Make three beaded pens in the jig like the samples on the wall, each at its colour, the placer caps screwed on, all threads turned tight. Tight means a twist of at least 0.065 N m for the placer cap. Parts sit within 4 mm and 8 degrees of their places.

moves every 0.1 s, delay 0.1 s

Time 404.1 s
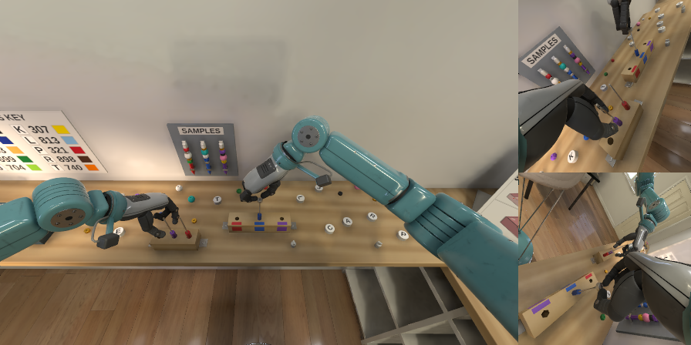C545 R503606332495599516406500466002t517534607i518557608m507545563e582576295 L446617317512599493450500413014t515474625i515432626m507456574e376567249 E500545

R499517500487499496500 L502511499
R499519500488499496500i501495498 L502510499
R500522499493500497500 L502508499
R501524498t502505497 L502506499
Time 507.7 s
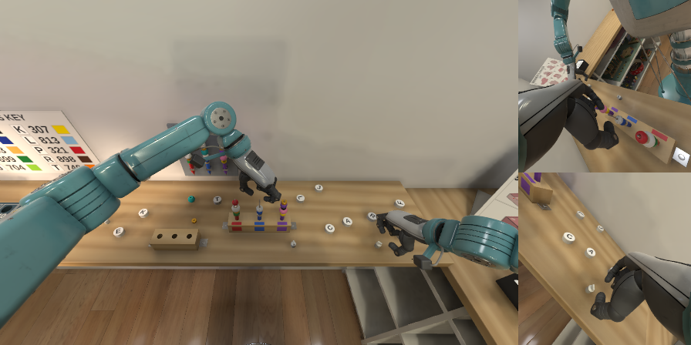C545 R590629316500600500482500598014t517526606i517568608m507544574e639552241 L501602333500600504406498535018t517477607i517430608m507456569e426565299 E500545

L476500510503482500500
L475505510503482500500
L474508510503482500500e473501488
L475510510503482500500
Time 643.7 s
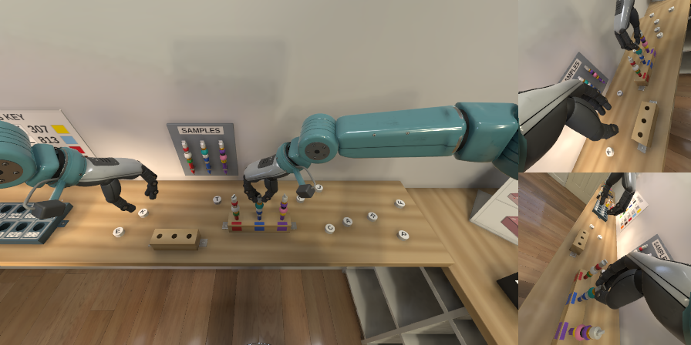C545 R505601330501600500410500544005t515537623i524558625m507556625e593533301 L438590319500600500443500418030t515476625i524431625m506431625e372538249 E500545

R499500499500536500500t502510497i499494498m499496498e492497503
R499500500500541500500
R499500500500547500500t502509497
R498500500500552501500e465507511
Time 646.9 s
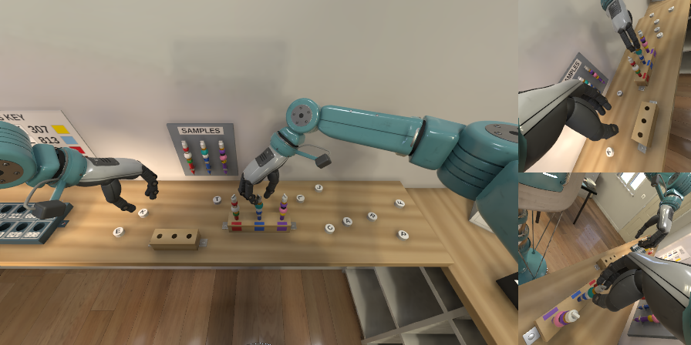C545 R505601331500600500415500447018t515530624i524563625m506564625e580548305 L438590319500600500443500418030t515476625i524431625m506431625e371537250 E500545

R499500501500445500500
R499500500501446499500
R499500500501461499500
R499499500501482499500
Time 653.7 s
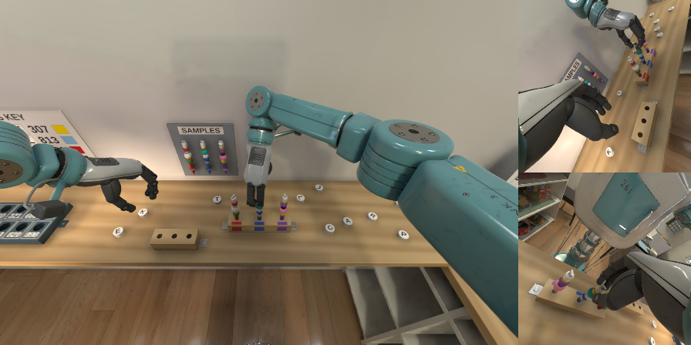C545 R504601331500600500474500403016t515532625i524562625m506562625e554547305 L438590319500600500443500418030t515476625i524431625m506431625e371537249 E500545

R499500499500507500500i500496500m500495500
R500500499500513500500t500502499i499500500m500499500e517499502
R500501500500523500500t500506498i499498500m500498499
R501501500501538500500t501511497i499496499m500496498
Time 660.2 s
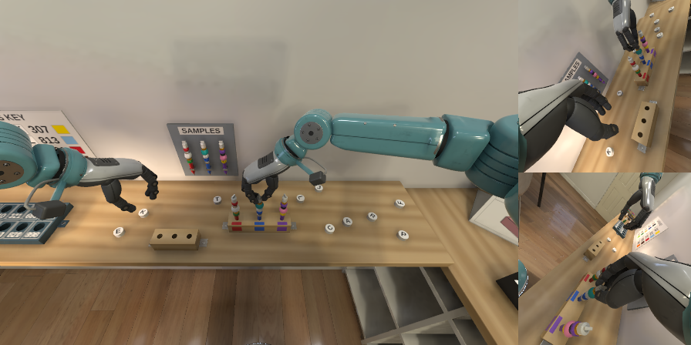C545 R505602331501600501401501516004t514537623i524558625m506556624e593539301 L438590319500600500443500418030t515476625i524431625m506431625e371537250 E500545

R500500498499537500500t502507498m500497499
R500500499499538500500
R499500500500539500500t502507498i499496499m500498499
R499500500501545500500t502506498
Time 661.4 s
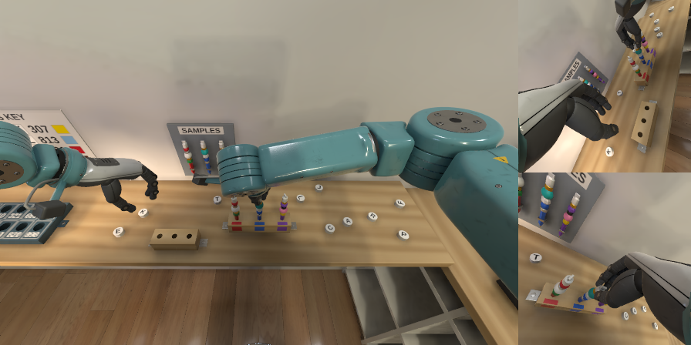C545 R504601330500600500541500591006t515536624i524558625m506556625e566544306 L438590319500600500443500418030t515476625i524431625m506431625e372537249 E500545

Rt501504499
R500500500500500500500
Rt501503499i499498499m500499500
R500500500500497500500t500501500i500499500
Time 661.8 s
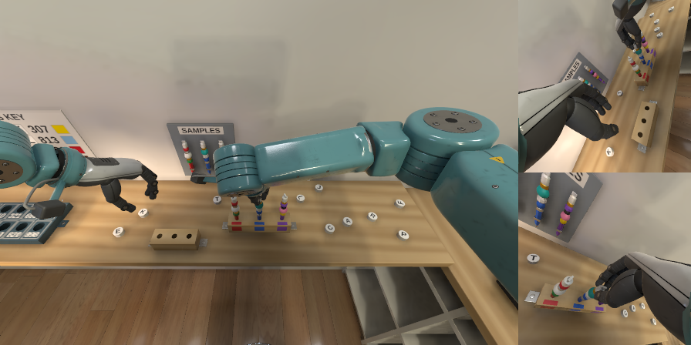C545 R504601330500600500542500591006t515537624i524558625m506557625e566544307 L438590319500600500443500418030t515476625i524431625m506431625e372537249 E500545

R500499500500489500500t500499500i500501500m500501500
R501499500499471500500t500498500i500501500m500502500
R501500500499455500500t500498500i500502500m500502500e541490496
R502500500500447500500t500497500i500503500m500503500
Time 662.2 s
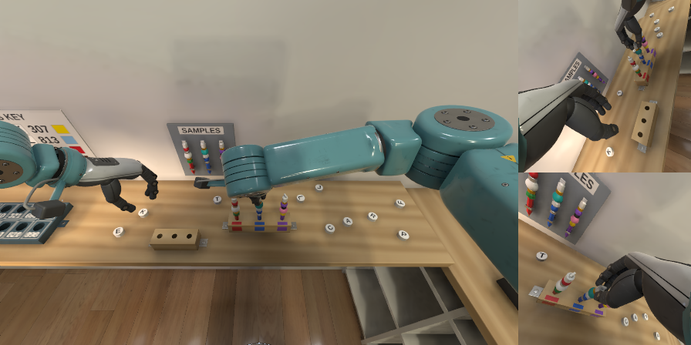C545 R504601330501600500504500600010t515534624i524560626m506559625e576541306 L438590319500600500443500418030t515476625i524431625m506431625e372537249 E500545

R502500500500445500500t500496500i500504500m500504500e547492489
R501500500500446501500
R501500500499448501500e531489489
R501500501499454501500m500501500e517483493
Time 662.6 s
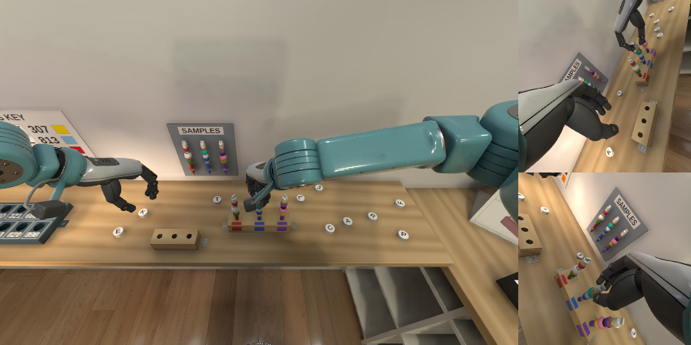C545 R505602330501600500439501579017t514531624i524563626m506562625e592538302 L438590319500600500443500418030t515476625i524431625m506431625e371537250 E500545

R500499502500461501500m500501500
R500499502500464501500
R500500502500465500500
R500500502500465500500e496526502
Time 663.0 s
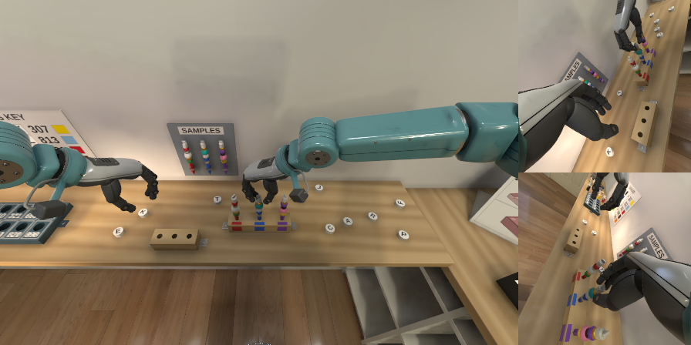C545 R505601330500600500405500532018t515531624i524564626m506563625e593536301 L438590319500600500443500418030t515476625i524431625m506431625e372537249 E500545

R500500501500464500500
R500500500500458500500
R499500500500451500500
R499500501500447500500
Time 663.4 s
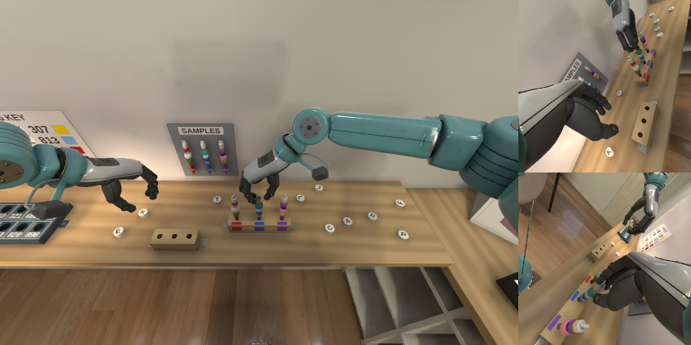C545 R505601331501600500406501465018t515531624i524564626m506563625e585547304 L438590319500600500443500418030t515476625i524431625m506431625e371537250 E500545

R499500501500446500500
R498500501500445500500e437498506
R498501500501445500500
R499499500501461499500
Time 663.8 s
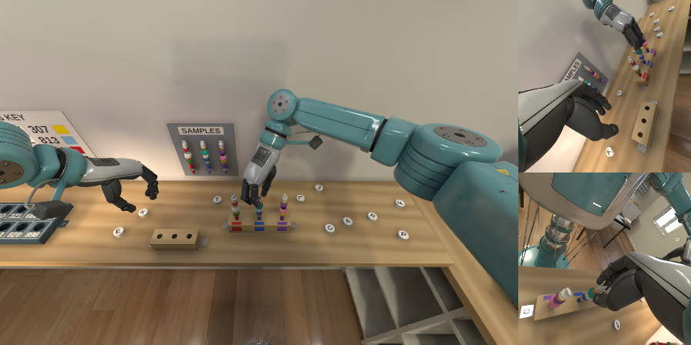C545 R504601331499600499451499413018t515531624i524564626m506563625e560548306 L438590319500600500443500418030t515476625i524431625m506431625e371537249 E500545

R500499500501483499500
R501500501501496499500
hold
hold
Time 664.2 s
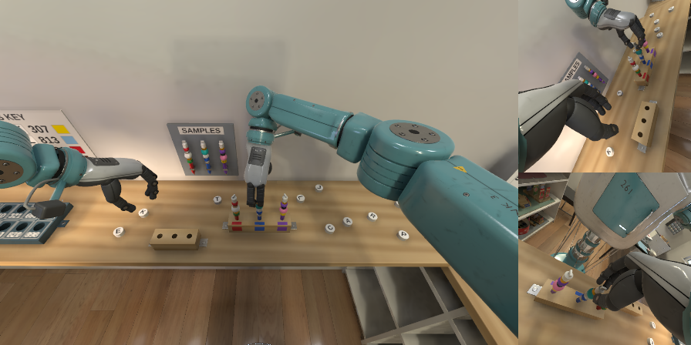C545 R504601331499600499475499403018t515531624i524564626m506563625e554547305 L438590319500600500443500418030t515476625i524431625m506431625e371537250 E500545

hold
hold
R500500500500502500500t501504500i499495500m500496500
R499500500500505500500t501505500i499494500m500495500
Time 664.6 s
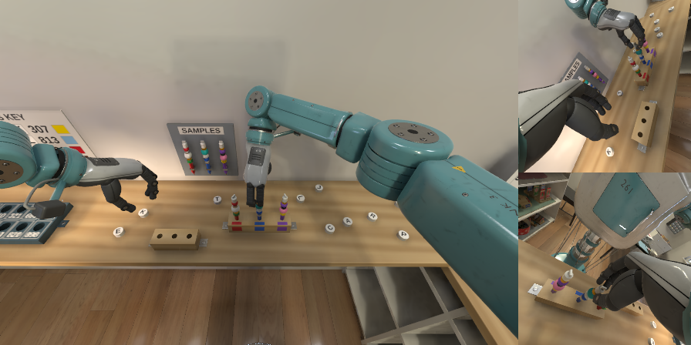C545 R504601331500600500474500403018t515531624i524564626m506563625e554547306 L438590319500600500443500418030t515476625i524431625m506431625e371537249 E500545

R499501499500511500500i500494500m500495500
R500501499500518500500i500498499m500499499e523500502
R501501500500532500500t501508497i499496498m500497498
R501501500501545500500
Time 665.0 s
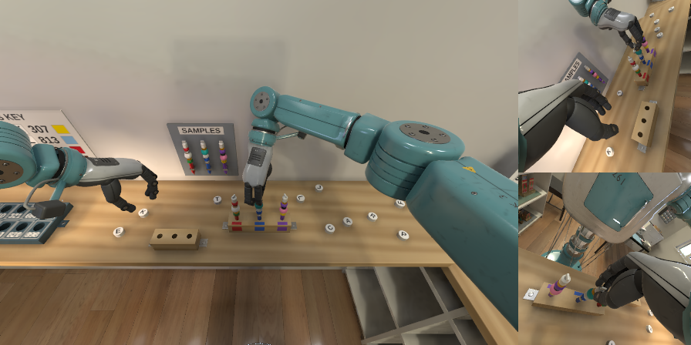C545 R504602331500600500454500411009t515535624i524558625m506559625e564548306 L438590319500600500443500418030t515476625i524431625m506431625e372537249 E500545

R502500500500552500500t501508497i499496499m500497499e560500494
R502500499500553501500t501510497i499495498m500495498
R502500499500551501500t502512496i499493498m499494498
R501500499500549501500t502515495i499492497m499493497e536482490
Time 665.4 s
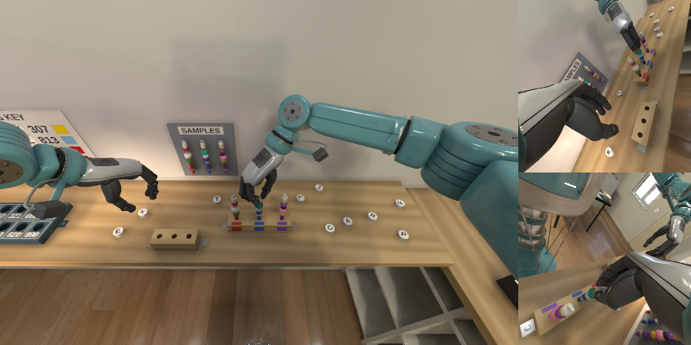C545 R504602331501600501406501467006t515537623i523557625m507558624e587546303 L438590319500600500443500418030t515476625i524431625m506431625e371537249 E500545

R501500500500544501500t502514495
R501499499500539501500
R500500499499537501500t502513496i498494498m500495498e507484497
R500500499499538501500
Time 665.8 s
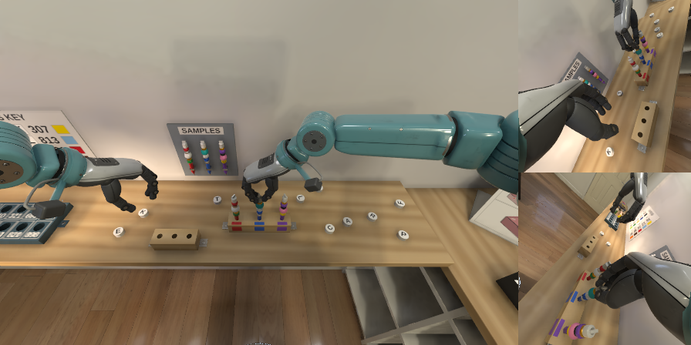C545 R505602330501600500406501535004t515537623i524557625m506557624e594538301 L438590319500600500443500418030t515476625i524431625m506431625e372537249 E500545

R500500499500538500500t502512496
R499500499500539500500t502511496i499494498m500495498
R499500500500545500500t501510497m500496498
R499500501500551500500t501509497
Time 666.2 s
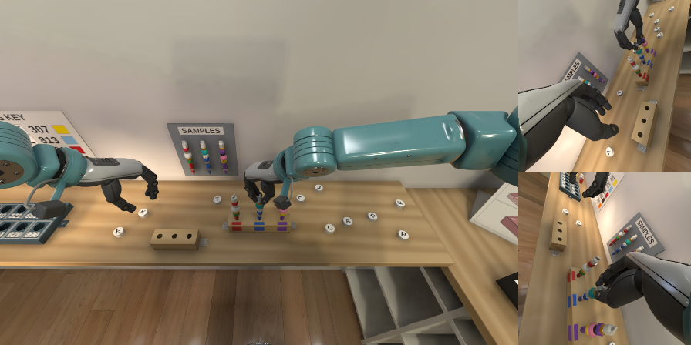C545 R505602330501600500442501582005t515537624i524557625m506557624e590539302 L438590319500600500443500418030t515476625i524431625m506431625e371537250 E500545

R498500500501553500500i499495498
R498499500501554500500t501509497e454507511
R498500500500554500500m500496499
R499500500500548500500
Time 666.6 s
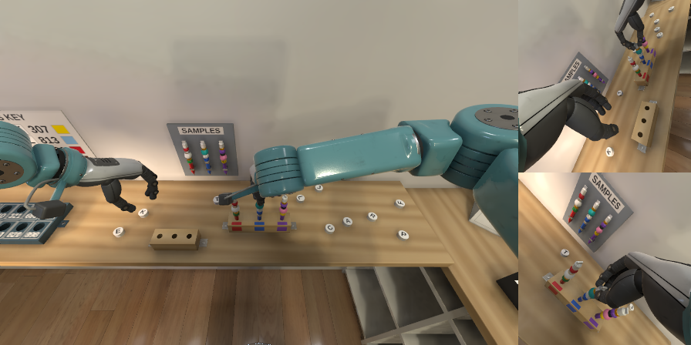C545 R504601330500600500507500600005t515537624i524557625m506557624e573543306 L438590319500600500443500418030t515476625i524431625m506431625e372537249 E500545

R499499499500529499500e473504501
hold
R500500500500502500500t502506498i499496499m500497498
Rt501504499i499497500m500498499
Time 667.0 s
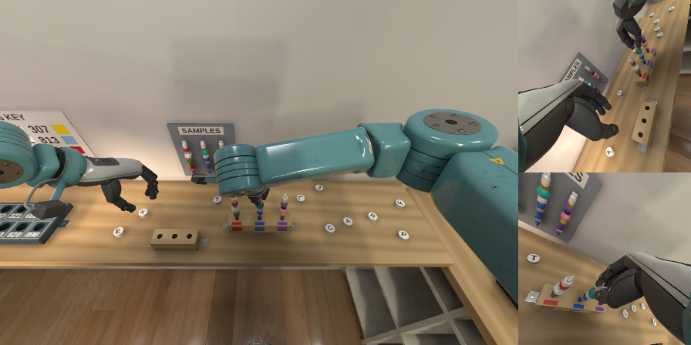C545 R504602330500600500542500591005t515537624i524557625m506558625e566544307 L438590319500600500443500418030t515476625i524431625m506431625e372537250 E500545

Ri499497499
R500500500500499500500t501503499i499498499
R500500500500496500500t500501500i500499500m500499500
R500499500500490500500t500500499i500501500m500501500
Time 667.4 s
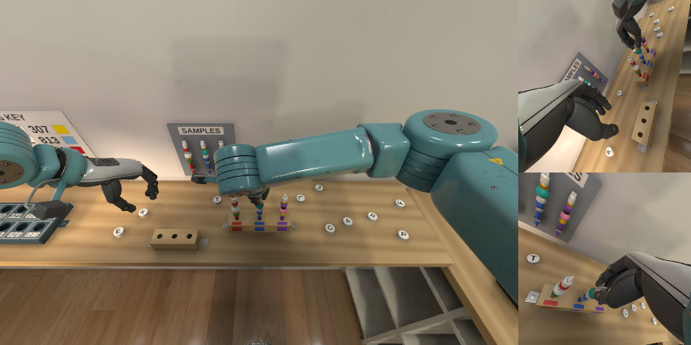C545 R504602330500600500541500591007t515536624i524558625m506558625e566544307 L438590319500600500443500418030t515476625i524431625m506431625e372537250 E500545

R501499500500472500500t500499500i500501500
R501500500500454500500t500499500i500502500m500502500e541490496
R502500500500446500500t500498500i500503500m500503500
R502500500499445500500t500497500m500503500
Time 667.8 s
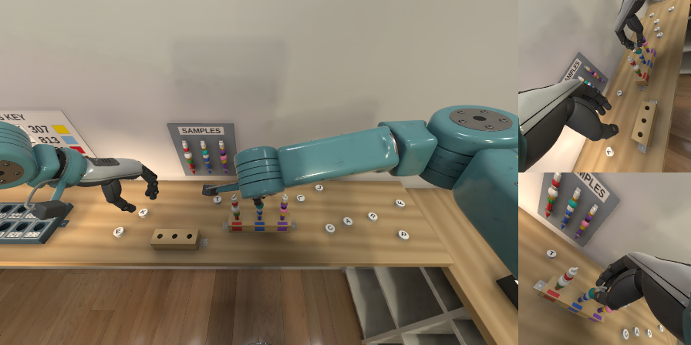C545 R504602330500600500493500600010t515535624i524560626m506560625e581541305 L438590319500600500443500418030t515476625i524431625m506431625e371537249 E500545

R501500500499446500500i500503500e540491488
R501500500500448500500t500497500m500502500
R501499501500455501500e517484493
R501500502499461501500
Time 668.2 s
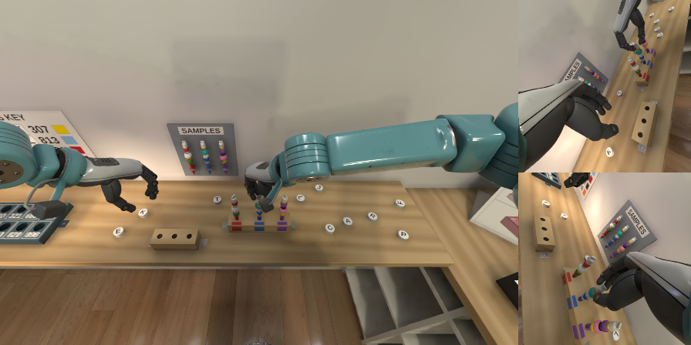C545 R505602329501600500421501561017t515531624i524563625m506563625e593536301 L438590319500600500443500418030t515476625i524431625m506431625e371537250 E500545

R500499503500464501500
R500499502500465500500
R500500502500465500500m500500501e496525502
R500500501500464500500
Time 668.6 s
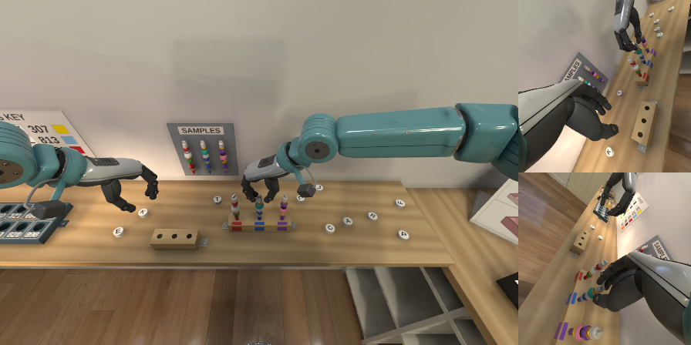C545 R505601331501600500401501513018t515531624i524563625m506563625e593540301 L438590319500600500443500418030t515476625i524431625m506431625e371537250 E500545

R500501500500458500500
R499500500500451500500
R499500501500447500500
R499500501500446500500
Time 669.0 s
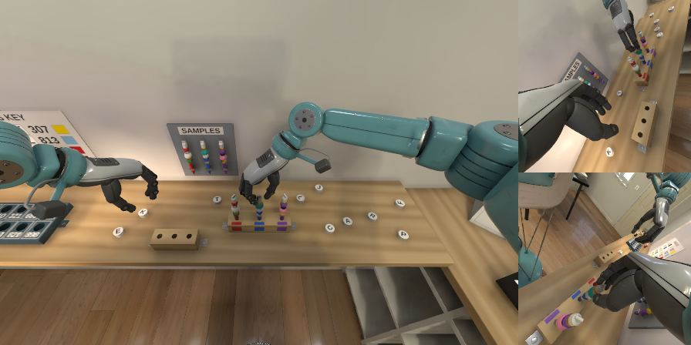C545 R505602331501600500410500456018t515531624i524563625m506563626e580548305 L438590319500600500443500418030t515476625i524431625m506431625e371537250 E500545

R498500501500445500500
R498500500500445500500e433493502
R499499500501461499500
R500499500501483499500
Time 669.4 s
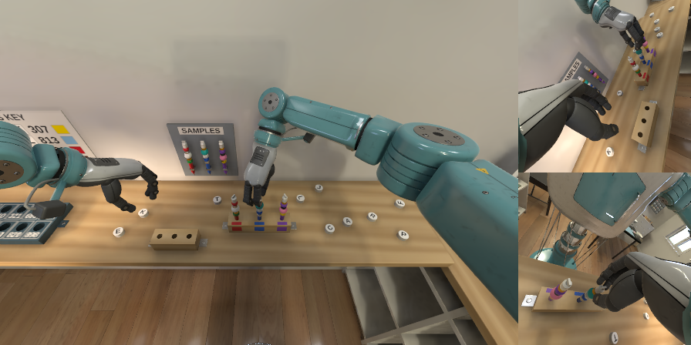C545 R504601331499600499471499404018t515531624i524563625m506563626e556547306 L438590319500600500443500418030t515476625i524431625m506431625e372537249 E500545

hold
hold
hold
hold
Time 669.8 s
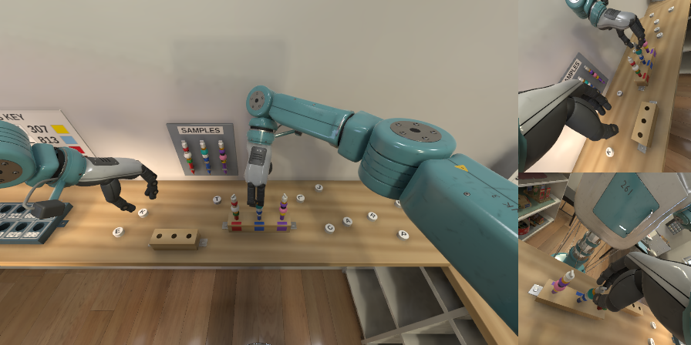C545 R504601331499600499475499403018t515531624i524563625m506563626e554547306 L438590319500600500443500418030t515476625i524431625m506431625e371537249 E500545

R499500501501502499500t500502501i500496500m500495500
R499501500501505499500t500503501i500495500m500494500
R499501500500511500500t500504501i500494500
R500501500500518500500t500502499i500499499
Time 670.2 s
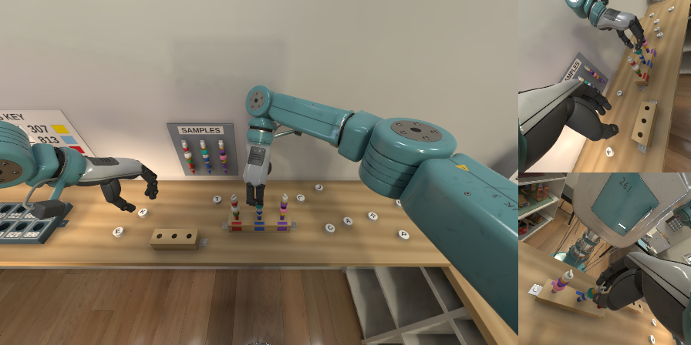C545 R504601331501600500469501405011t515532625i524559626m506558626e557547306 L438590319500600500443500418030t515476625i524431625m506431625e372537249 E500545

R502501500500532500500t501507498i499496499m500496499
R502500500500545500500t501510497i499495499m500495498e555502498
R502500500500552501500t501510497i499494498m500495497
R501500499500553501500t502510497i499494498e556494490
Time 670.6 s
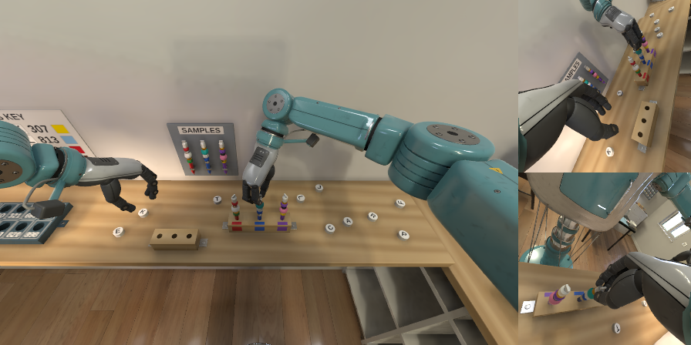C545 R504601331501600500426501433006t514536624i524558626m506555625e577548305 L438590319500600500443500418030t515476625i524431625m506431625e371537249 E500545

R501500499500551501500t502508498i499496499m500497499
R501499499500549501500t502507498
R501500499500545501500t502506498i499495498m500498499
R500500499500540501500t502504499i499496499
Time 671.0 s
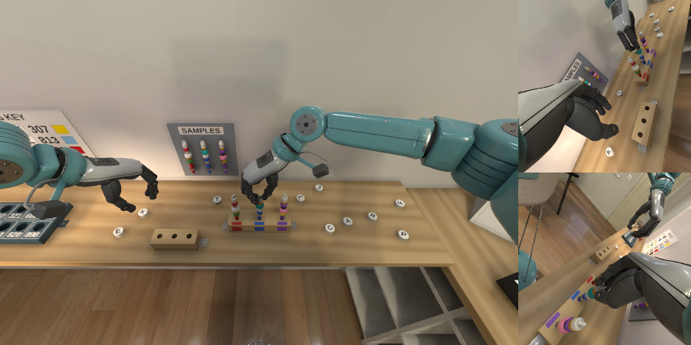C545 R505602331501600500400501501005t514536624i524558626m507556625e593542301 L438590319500600500443500418030t515476625i524431625m506431625e371537249 E500545

R500500498500537500500i499497499
R500500498500537500500t503504499i499497499
R500500499500537501500m500498499
R499500500500539501500
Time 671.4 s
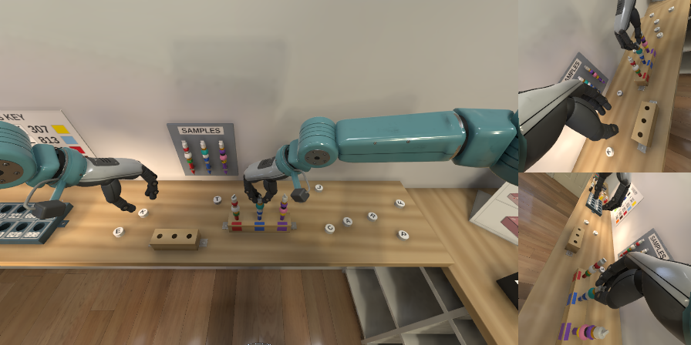C545 R505602330501600500416501554006t514536624i524557626m507556625e594537301 L438590319500600500443500418030t515476625i524431625m506431625e372537249 E500545

R499500500500545500500
R498499500500551500500
R498500500501554500500
R498500501501554500500e454507511
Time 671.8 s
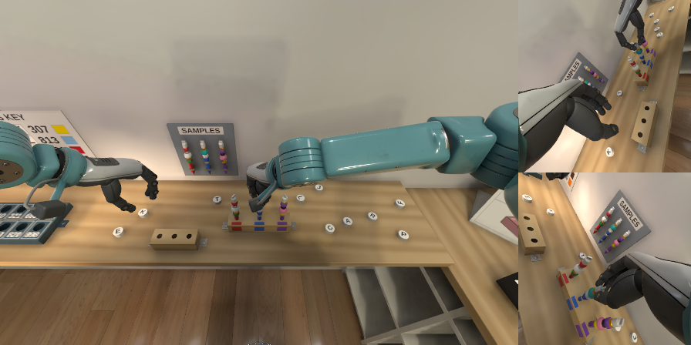C545 R504602330500600499468501595006t515535624i524557625m507556625e583541305 L438590319500600500443500418030t515476625i524431625m506431625e371537249 E500545

R499499501501553500500
R499499500500548499500
R499500499500530499500
hold
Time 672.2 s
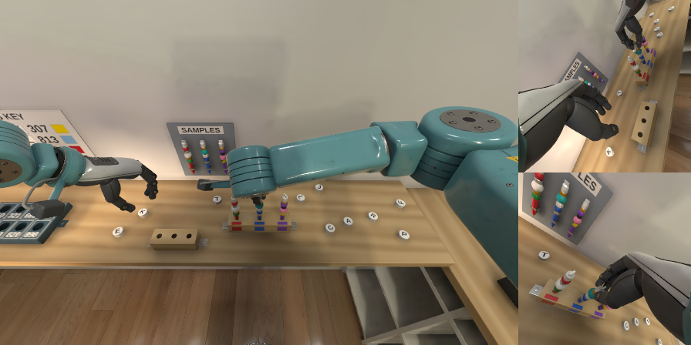C545 R504601330500600500540500591006t515535624i524557625m507556625e566545306 L438589319500600500443500418030t515476625i524431625m506431625e372537249 E500545

hold
Rt502505499m499497499
hold
Rt502503499m500498499
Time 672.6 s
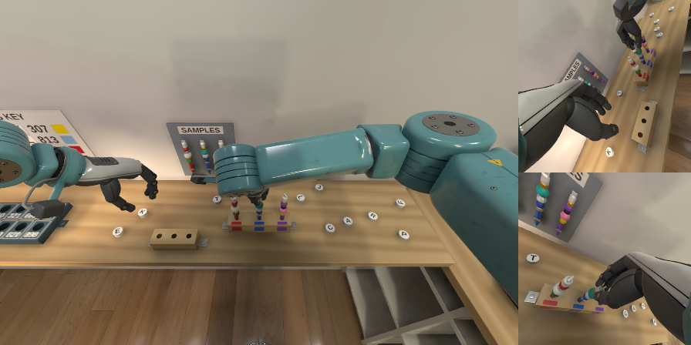C545 R504601330501600500542499591006t515536624i524557625m506556625e566545306 L438589319500600500443500418030t515476625i524431625m506431625e372537249 E500545

R500499499500497500500t500501500i500499500m500499500
R500498499500490500500t500499500i500501500m501501500e509493500
R500499500499472500500t500498500i500502500m500502500
R501499500499454500500t500498500i500502500
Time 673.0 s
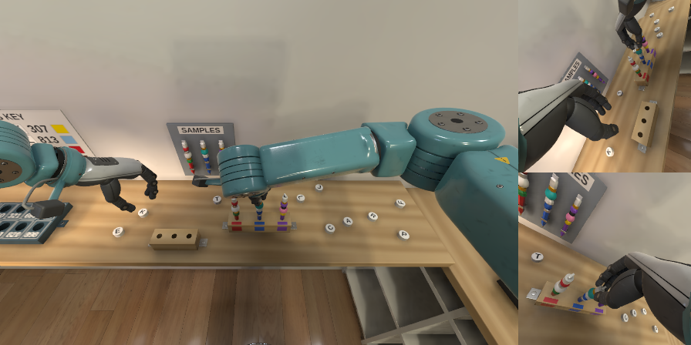C545 R504601330501600500523500597009t514534624i524559626m507558625e571543306 L438590319500600500443500418030t515476625i524431625m506431625e372537249 E500545

R502500500499446500500t500497500i500503500m500503500e549490492
R502500500500445501500t500496500i500504500m500504500
R501500500500446501500t500498500m500504500
R501500500499448500500t501499500m500503500e529489490
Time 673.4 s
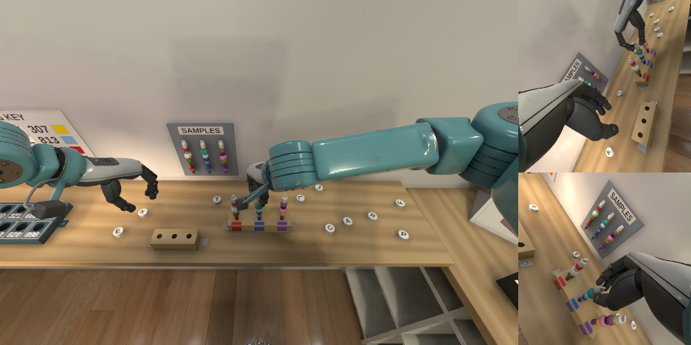C545 R504601329501600500446500584017t514530624i524563626m507562625e590540303 L438590319500600500443500418030t515476625i524431625m506431625e371537249 E500545

R501500501499454500500e517482493
R501499502500461501500
R501499502500465501500
R500500503500465500500
